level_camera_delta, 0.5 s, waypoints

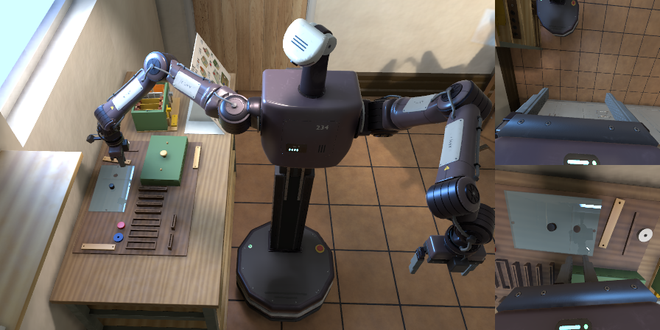R -517 1301 1084, 1 100 0, -15 0 99, 19. L 450 922 433, 0 100 0, 100 0 -4, 110. Base. Camera 2266, 0 77 63, 100 1 0

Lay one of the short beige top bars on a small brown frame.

R482516381500507500504 L500500501500500500500 B500500500
